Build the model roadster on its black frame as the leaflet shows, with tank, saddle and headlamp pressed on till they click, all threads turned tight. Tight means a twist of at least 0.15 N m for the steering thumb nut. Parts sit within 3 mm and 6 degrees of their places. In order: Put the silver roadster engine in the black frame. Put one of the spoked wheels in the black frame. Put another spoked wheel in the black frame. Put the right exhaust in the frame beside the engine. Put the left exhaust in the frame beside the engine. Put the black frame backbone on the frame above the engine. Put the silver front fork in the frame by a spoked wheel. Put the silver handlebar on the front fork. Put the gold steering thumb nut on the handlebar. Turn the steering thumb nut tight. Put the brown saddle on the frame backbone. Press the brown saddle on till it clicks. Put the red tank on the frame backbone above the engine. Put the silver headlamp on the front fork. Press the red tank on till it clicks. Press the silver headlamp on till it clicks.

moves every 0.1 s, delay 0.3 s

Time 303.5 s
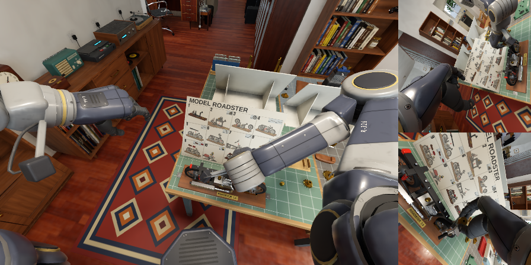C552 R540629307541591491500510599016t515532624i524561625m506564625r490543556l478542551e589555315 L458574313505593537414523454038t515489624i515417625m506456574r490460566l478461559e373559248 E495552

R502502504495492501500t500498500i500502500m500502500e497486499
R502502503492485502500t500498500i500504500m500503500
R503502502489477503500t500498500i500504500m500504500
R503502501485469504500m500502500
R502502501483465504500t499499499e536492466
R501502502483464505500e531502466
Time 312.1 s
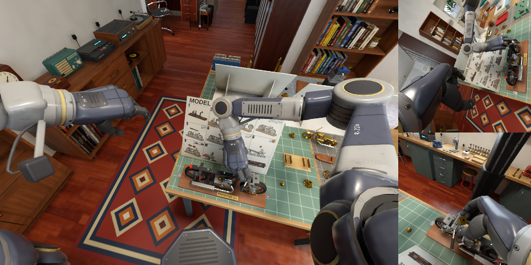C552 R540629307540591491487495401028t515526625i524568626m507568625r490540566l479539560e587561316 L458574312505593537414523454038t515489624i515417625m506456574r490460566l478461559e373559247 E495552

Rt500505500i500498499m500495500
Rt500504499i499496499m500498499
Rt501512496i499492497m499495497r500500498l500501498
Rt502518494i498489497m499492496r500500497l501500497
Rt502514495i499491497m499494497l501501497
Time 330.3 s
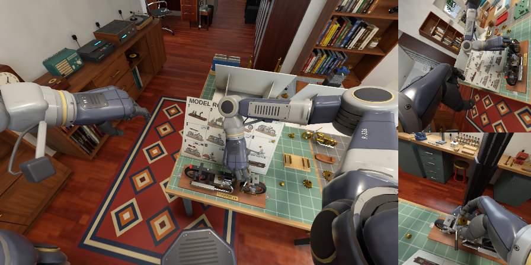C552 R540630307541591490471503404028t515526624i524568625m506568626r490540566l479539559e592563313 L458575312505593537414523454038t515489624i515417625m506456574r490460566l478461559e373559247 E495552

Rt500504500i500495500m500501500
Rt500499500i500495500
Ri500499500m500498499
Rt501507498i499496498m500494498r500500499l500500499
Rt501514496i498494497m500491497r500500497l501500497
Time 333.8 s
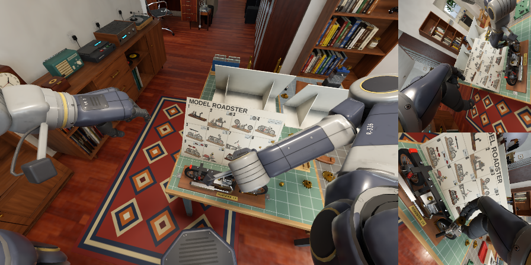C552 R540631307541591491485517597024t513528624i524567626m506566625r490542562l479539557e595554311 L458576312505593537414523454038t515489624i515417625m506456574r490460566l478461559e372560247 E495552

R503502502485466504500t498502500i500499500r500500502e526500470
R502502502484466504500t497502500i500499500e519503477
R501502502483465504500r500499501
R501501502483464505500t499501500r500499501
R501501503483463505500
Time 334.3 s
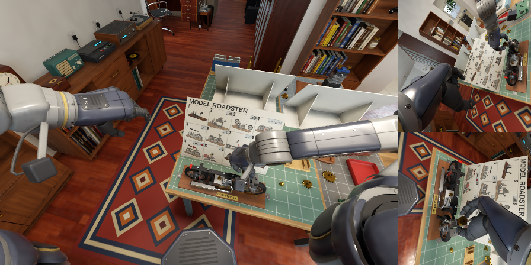C552 R540631307541591490429539558029t516524625i524569625m506569625r490541565l479539559e613547292 L458575313505593537414523454038t515489624i515417625m506456574r490460566l478461559e372560248 E495552

R502502502482462505500
R502502501481460504500
R501502501481458505500
R501501502481457505500e477517530
R501501502481458504500
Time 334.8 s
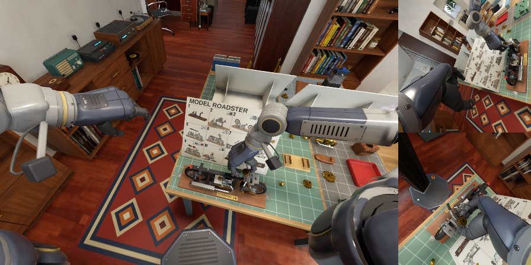C552 R540631307541591489409539484028t515525625i524568626m506569625r490540565l479539559e612553294 L458575313505593537414523454038t515489624i515417625m506456574r490460566l478461559e372560247 E495552

R500502502481458504500e465509534
R501502501481459505500e461503532
R502502501483464504500
R501502502487470503500
R501502502493483502500
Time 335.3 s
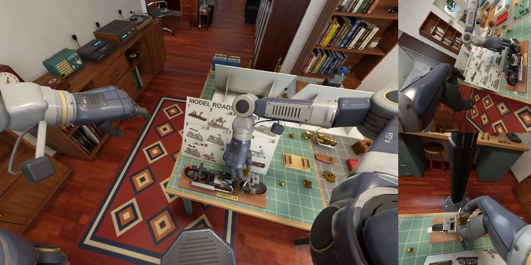C552 R540631307541591489451512414028t515525625i524568626m506569625r490540566l479539559e597561310 L458575312505593537414523454038t515489624i515417625m506456574r490460566l478461559e373560247 E495552

R501502501498495500500
R502502501
R502502501500500500500e495495503
R501502502
hold
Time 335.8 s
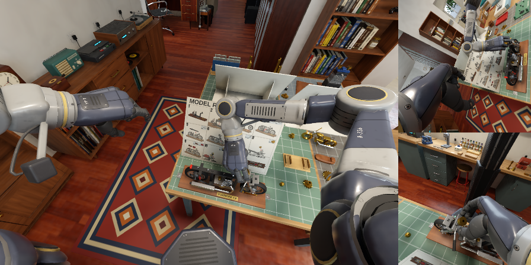C552 R540631307541590490477499403028t515525625i524568626m506569625r490540565l479539559e590563314 L458575312505593537414523454038t515489624i515417625m506456574r490460566l478461559e373560247 E495552

hold
hold
hold
R501501501
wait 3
R501502501t500506500i500495500m500495500
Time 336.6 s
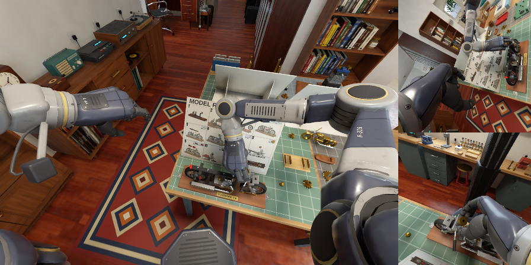C552 R540631307541591490477499403028t515525625i524568626m506569625r490540566l479539559e590563315 L458575312505593537414523454038t515489624i515417625m506456574r490460566l478461559e373560247 E495552

hold
Rt500506500i500494500m500495500
Rt500500499i500494500m500494500
Ri500494500m500499500
Rt500507498i499498499m500498499
R501502502t501516496i499497498m500496497r500500498l500500498
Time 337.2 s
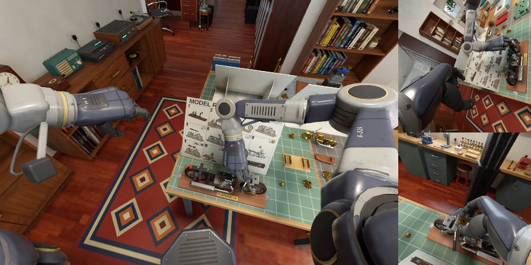C552 R540631306541591490477499403019t515529625i524562626m507564626r490540566l479539559e590563315 L458575312505593537414523454038t515489624i515417625m506456574r490460566l478461559e373560247 E495552

Rt502522494i498494497m499492496r500500497
R500502502503506500500t502516496m499493497l501500497
R500501502508517498500r500500497
R501501502514530497500r500500497l501501498e524488485
R501502501519541496500t503517495i499491497m500492497l500500498e532481476
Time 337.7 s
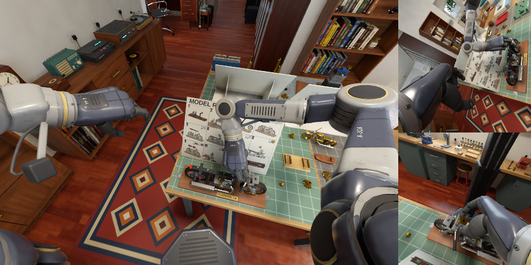C552 R540631307541591490473501404016t515532624i524562625m506563625r490540563l479539557e591563314 L458575312505593536414523454038t515489624i515417625m506456574r490460566l478461559e373560247 E495552

R500502501521546496500t506519494i498490497m500490496r500500497l500500498
R501501502521548495500t508520493l500500498e530475469
R501501502521547495500t510520494i498489497r500501497l500501498
R501501501520544496500t513519494i497488496m500493497l500501498e513468477
R501502501519541496500m500492497e512478481
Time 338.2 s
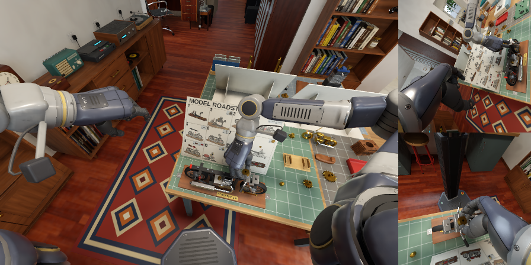C552 R540630307542590490418532453014t508533623i525562626m506561625r490540559l479540554e607554300 L458575312505593537414523454038t515489624i515417625m506456574r490460566l478461559e373559247 E495552

R501502501517539496500r499501499l500501499e507489488
R501501500517537497500t514518494i497487495l500501499e502496495
R501501500517536496500
R500502497516536496500t516517494i497486495m500499500r500501499
R499502497516537496500t508517495i498489497m500497499
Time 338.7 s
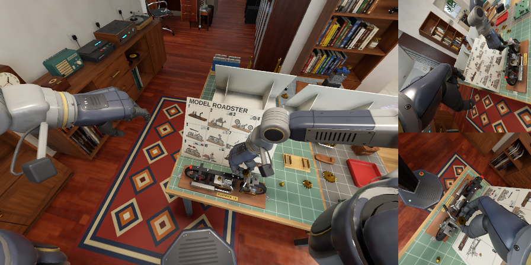C552 R540631307541591490416542535009t508535623i524562626m506557623r490542557l478541552e614546289 L458575312505593536414523454038t515489624i515417625m506456574r490460566l478461559e372560247 E495552

R499501497518540496500
R499501497519542495500
R498502498518539496500t512513496i498488496m500496499r500501500
R498502498515533496500t512511497i498488496e440521545
R498502498510521496500e451505535
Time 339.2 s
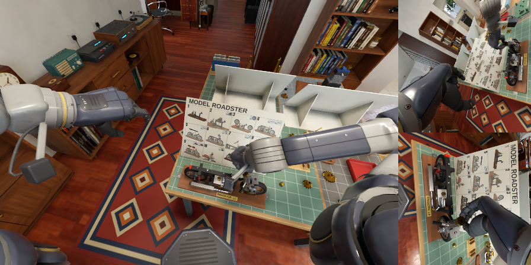C552 R540631307541591490460528588000t504543621i524561626m506555622r490542556l478542551e608551298 L457575312505593536414523454038t515489624i515417625m506456574r490460566l478461559e372560246 E495552

R498502499504508498500m499494498
Rt513510497i497488496
R499502499
R499502499499500499500t513510497m500494497
R498500499t513506499i498491497m500496498r500499501l500500501e485499509
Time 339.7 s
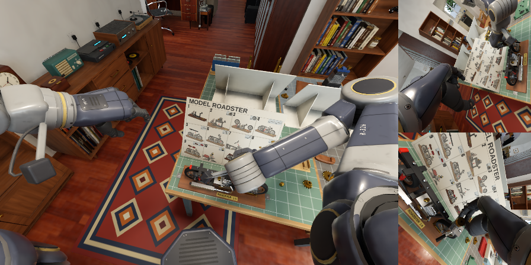C552 R540631307540591491501510600000t503545620i525559625m506555624r490543556l478542551e591558314 L458575312505593536414523454038t515489624i515417625m506456574r490460566l478461559e372560246 E495552

R497498500t511494502i499499498m500504500r500498504l501498503e482495509
R496496500t509484504i500507500m500511502r500498508l501497505e482494509
R495495500t509482504i500508500m500512502r500499505l500499504e481492509
R496497501t512482503i499508500l500500503e483490509
R500499503i499504500r500500502l500500502e484490507
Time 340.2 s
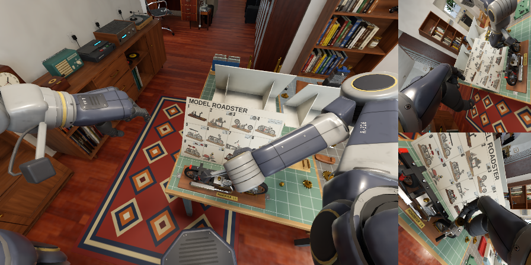C552 R539629307541591491501510599006t505539621i524562625m506559624r490541560l479540554e588555315 L458575312505593536414523454038t515489624i515417625m506456574r490460566l478461559e372560246 E495552

R502500504t503497500i499501500e486494506
Rt499501500i500499500r500500502l500500502
Rt498503500r500500502
R502502501l501500502
Rt500501500r500499501
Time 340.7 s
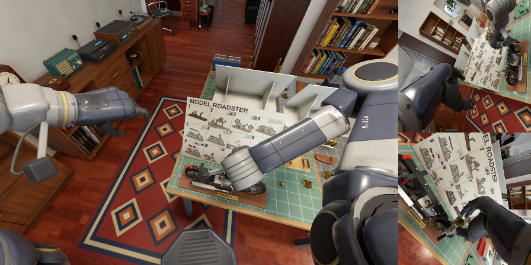C552 R539627307541591490501510599030t516524624i523569626m506568625r490541564l478539558e587551316 L458575313505593537414523454038t515489624i515417625m506456574r490460566l478461559e373560247 E495552

hold
hold
hold
hold
R502502502
R502502502
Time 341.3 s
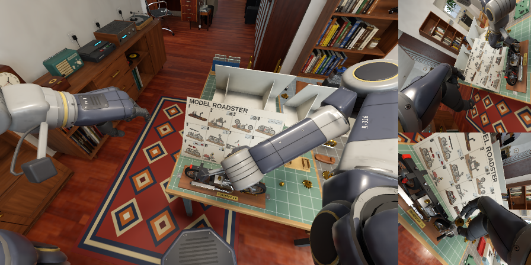C552 R539627307541591490501510599028t515525624i524568625m506568625r490540566l479539560e586551316 L458575313505593537414523454038t515489624i515417625m506456574r490460566l478461559e373560247 E495552

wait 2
R505508502499499500500
R507513501498497501500
R506510501495491502500
R503505502492483502500
R502502502489475503500e520478482
R502502501486468504500e532480471
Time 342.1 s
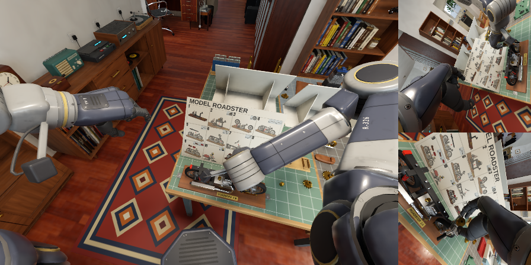C552 R540630307541591490497513599028t515525624i524568625m506568625r490540566l479539560e591551314 L458575313505593537414523454038t515489624i515417625m506456574r490460566l478461559e373560247 E495552

R502502501484466504500e539500465
R502501502484467504500e533508467
R501501502485467504500e523507475
R501502502485466505500e513505482
R501502502484465505500
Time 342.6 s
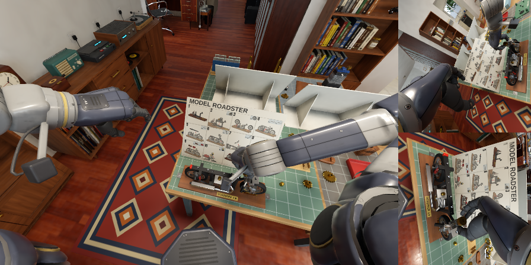C552 R540631307542590489447534578028t515525624i524568625m506568625r490540566l479539560e610546296 L458575313505593537414523454038t515489624i515417625m506456574r490460566l478461559e373560247 E495552

R501501502483463504500
R501501502482461504500
R501502502481460505500
R502502502481458505500
R502501501480456505500
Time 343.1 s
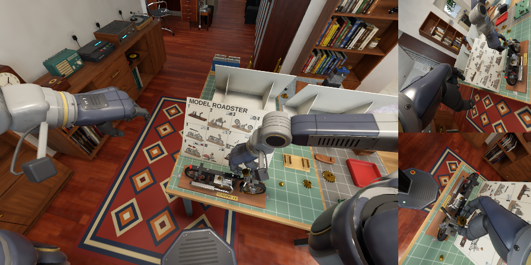C552 R540631307542590490411543516028t515525624i524568625m506568625r490540566l479539560e614550292 L458575313505593537414523454038t515489624i515417625m506456574r490460566l478461559e373560247 E495552

R501501501480456505500
R500502502480456505500e465511535
R501502502480456504500e460502535
R501502501481458504500
R501502501484464504500e463506524
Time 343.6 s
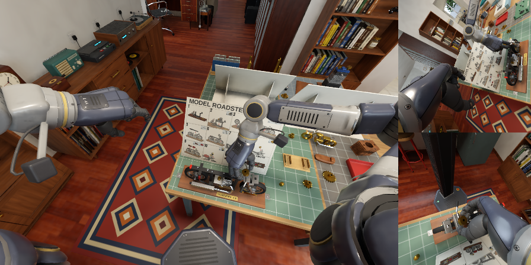C552 R540631307541591490430524433028t515525624i524568625m506568625r490540566l479539560e602561306 L458575313505593537414523454038t515489624i515417625m506456574r490460566l478461559e372560247 E495552

R502502502488473503500e470496518
R502502501493486501500
R501502501498496500500
hold
hold
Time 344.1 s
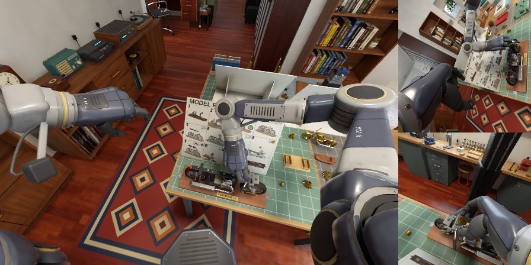C552 R541631307541591490486496401028t515525624i524568625m506568625r490540566l479539560e587563316 L458575312505593537414523454038t515489624i515417625m506456574r490460566l478461559e373560247 E495552

hold
hold
R500501501
R500501501
hold
hold
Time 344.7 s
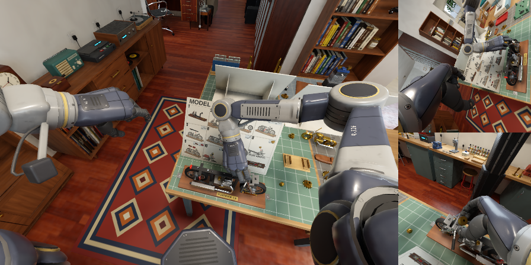C552 R540631307542590490487495401028t515525624i524568625m506568625r490540566l479539560e587563316 L458575312505593537414523454038t515489624i515417625m506456574r490460566l478461559e373560247 E495552

R501502502t500505500i500495500m500495500
hold
Ri500495500m500495500
Rt500504500i500494500m500500499
Rt500499500i500494500
Rt500505499i500497499m500496499
Rt501512496i499495497m500493498r500500497l500500498
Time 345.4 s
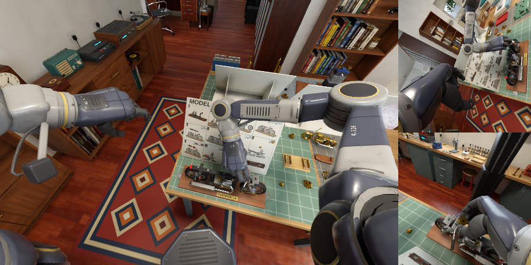C552 R540631307542590490487495401020t515529624i524563626m506564626r490540566l479539560e587563316 L458575312505593537414523454038t515489624i515417625m506456574r490460566l478461559e373560247 E495552

Rt501511497i499497498
R501502502501503500500r500500497l501500497
R501502501506514499500t501511497i499495499m500494498r500500497l501500497
R501502501512526498500t501513496i499494498m500493497r500500497e521490489
R501502501516536497500r500500497l500500498
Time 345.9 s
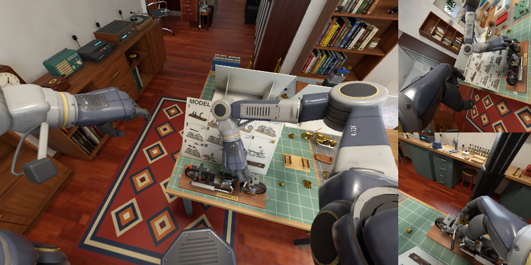C552 R540631307542590490486495401017t515531624i524562625m506563625r490540564l479539558e587563316 L458575312505593537414523454038t515489624i515417625m506456574r490460566l478461559e373560247 E495552

R501502501519541496500t504514496i498493498m499492497r500500497l500500498e531480477
R500502502520542496500t507517495i498493498m499491497l500500498
R501501502519543496500t508518494i498490497r500501497l500501498e527477472
R501501501519543496500t509518494l500501498
R502501501519542496500t512517495i497489496m500495498
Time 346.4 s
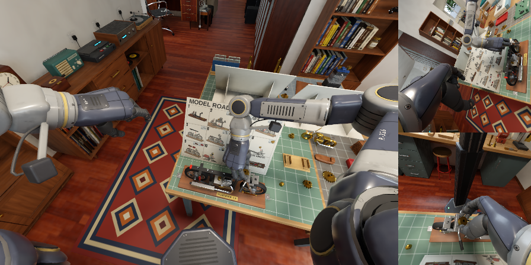C552 R540631307541591491434522428016t511532623i524562625m506562625r490540559l479539554e603556305 L458576312505593537414523454038t515489624i515417625m506456574r490460566l478461559e372560247 E495552

R502501500518541496500t513516495i497488496r499501499l500501499e511480480
R501501498518539496500i497487495m500499500e510492485
R501501498518538496500e508506491
R501501499517538496500t515515495i496486495m500499500r500502499l500501499
R500502498516538496500
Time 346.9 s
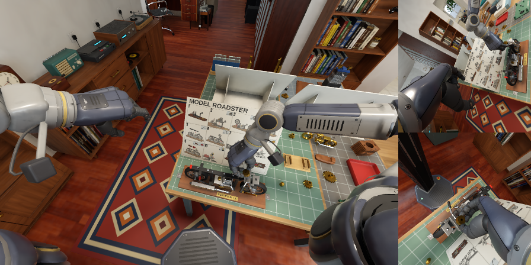C552 R540631307541590490410542507010t509535623i525563626m506556623r490541557l478541552e613547291 L458575312505593536414523454038t515489624i515417625m506456574r490460566l478461559e372560247 E495552

R499502497517537496500t516512496i497488496m500498499
R499501496517538496500t508514496i499489497m500496498
R498502495518540496500
R497502496518539495500m500497499
R497502497516535496500i498490497m500496499e439519550
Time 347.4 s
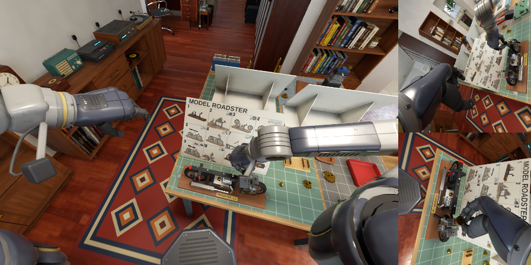C552 R541631308541590490444534575003t509540621i522559624m506555622r490543556l478542551e610553296 L457575312505593536414523454038t515489624i515417625m506456574r490460566l478461559e372560246 E495552

R497502498511525497500t511508498e444503539
R497502498505511498500i498491497m500493498
R498503497t513507499i498491497
R499503497500500499500
Ri498490497m499492497
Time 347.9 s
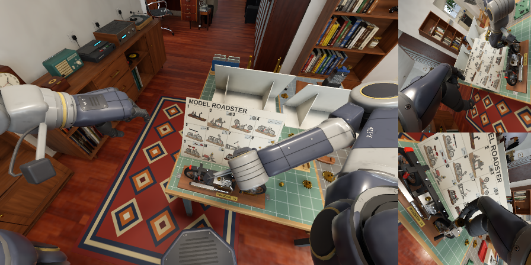C552 R540631307541591490500511599000t504546619i524557625m506556624r490543556l478542551e591559313 L457575312505593536414523454038t515489624i515417625m506456574r490460566l478461559e372560246 E495552

Rt512506499i498489497m499491497
R498502498t512505499i498490497m499492497l500500501e486501508
R498501498t511495502i499498498m500499498r500500503l501498502e485496509
R497499498t509483504i500507499m500508500r500498508l500499504e482495509
R496496497t508478505i501511500m500511501r500498506l500498505e482494509
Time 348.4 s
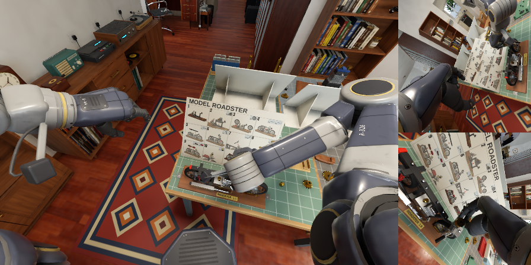C552 R540630307541591491501509600000t504548619i524557625m506557625r490543556l478542551e590559314 L458575312505593536414523454038t515489624i515417625m506456574r490460566l478461559e372560246 E495552

R495495497t508475506i500511501m500509501l500499504e481492509
R497498500t511477505i499506501r500500502e482490509
Rt505491501r500500502l501500502e485493507
Rt501500500r500500502
R503502504t499505500r500500502l501500502
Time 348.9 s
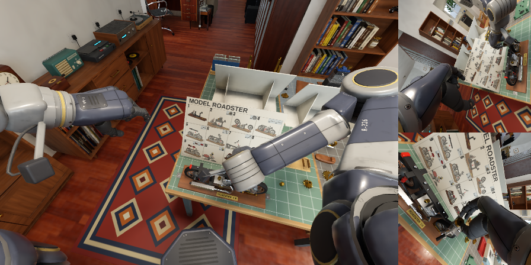C552 R539628307541591491500510599026t513527624i524568625m506567625r490541563l478539556e587552316 L458575312505593537414523454038t515489624i515417625m506456574r490460566l478461559e373559247 E495552

hold
Rt499502500r500499501
Rl500500501
hold
R503505501499500500500
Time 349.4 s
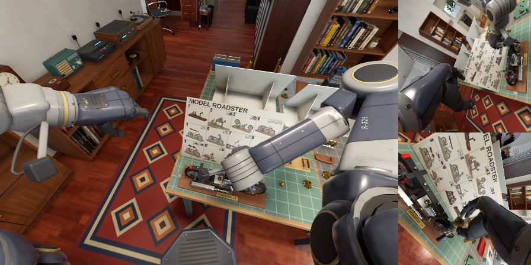C552 R539628307541591491500510599029t516525625i523569626m506568625r490541566l479539559e586552316 L458575313505593536414523454038t515489624i515417625m506456574r490460566l478461559e372560247 E495552

R507510501498499500500
R508511501496495501500
R505507501494488502500
R502503501491480503500e515482488
R501502501487471503500
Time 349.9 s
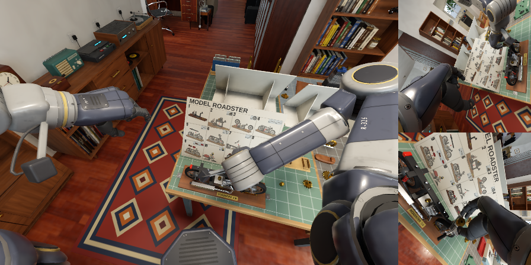C552 R540630307542590489499512599029t515525625i523569626m506568625r490540566l479539560e590552314 L458575313505593537414523454038t515489624i515417625m506456574r490460566l478461559e373560247 E495552

R501502501484466504500e535487468
R502502501484465505500e538502463
R502502502484466505500e529503469
R502502502484466504500e518503479
R501501503485466504500
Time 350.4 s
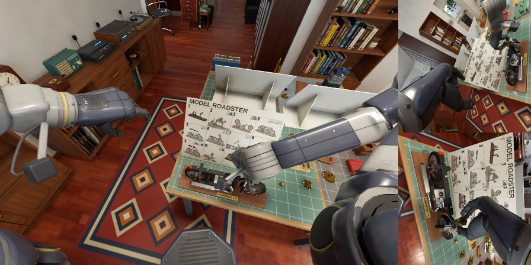C552 R540631307542590489452532582029t515525625i523569626m506568625r490540566l479539560e608545298 L458575313505593537414523454038t515489624i515417625m506456574r490460566l478461559e373560247 E495552

R500501503485466505500e503503496
R500501502484465505500e500514503
R502501501484466504500
R502502501486469503500
R501502502490479503500
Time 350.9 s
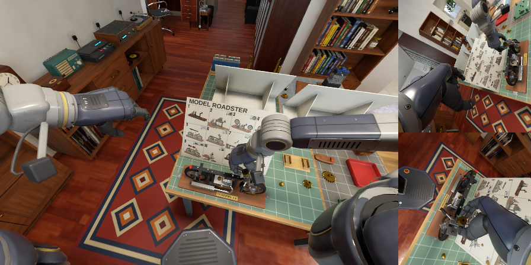C552 R540631307542590490415543532029t515525625i523569626m506568625r490540566l479539560e614547290 L458575313505593537414523454038t515489624i515417625m506456574r490460566l478461559e372560247 E495552

hold
R501501501499498500500
hold
Rt500502500i500497500m500498500
Rt500506500i500494500m500495500
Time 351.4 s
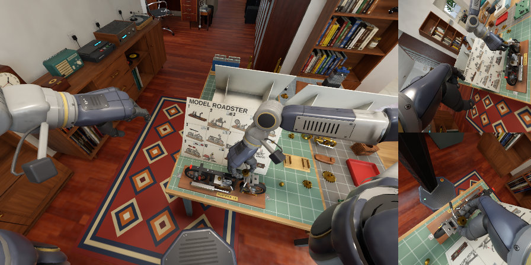C552 R540631307541591490409539483029t515525625i523569626m506568625r490540566l479539560e613555293 L458576313505593536414523454038t515489624i515417625m506456574r490460566l478461559e372560247 E495552

Ri500494500
Rt500505500i500494500m500495500
Rt500500499m500495500
Rt500504499i500497499m500499499
Rt501516495i499493497m500495497r500501498l500500498
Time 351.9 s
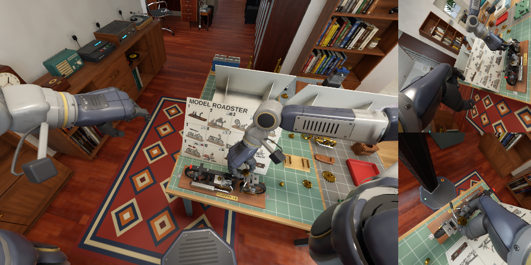C552 R540631307542590490410540483020t515529625i523564626m506564625r490540566l479539560e613555294 L458576313505593537414523454038t515489624i515417625m506456574r490460566l478461559e372560247 E495552

Rt503528490i498488495m500490495r500500497
Rt504531488i498485495m499487494r500500497l501500497
R501502502504508499500i498485495r500500497
R501502502509520498500t503528489r500500497l501501498
R502501502512526497500t502523491i497488495m500489495r500500497l501500498e503480493
